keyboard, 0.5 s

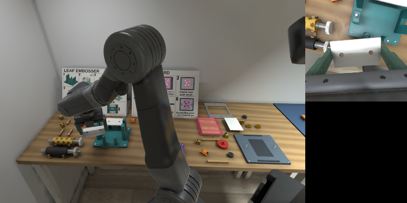R -274 550 582, -6 98 18, 97 1 26, 99. Base. Camera 693, 0 56 83, 100 0 0

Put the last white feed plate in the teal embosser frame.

> d50 f48 w29 e16 x9
